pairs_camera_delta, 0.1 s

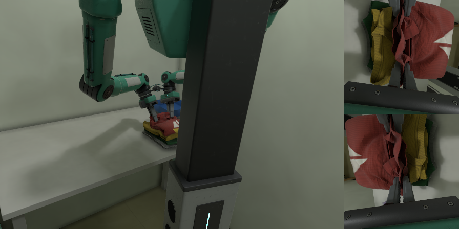R -8 5 1315, 4 99 -13, -67 12 73, 7. L -89 25 1243, 35 93 12, 50 -8 -86, 7. Base. Camera 603, 9 -92 -38

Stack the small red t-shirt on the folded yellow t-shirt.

R: position x=-2 y=-1 z=+2 rotation rx=+1.8 ry=+0.1 rz=+1.5 grip=+3 | L: position x=-2 y=-1 z=+2 rotation rx=+1.9 ry=-0.9 rz=+1.4 grip=+3 | base forward=+0 left=+0 turn_left=+0.0
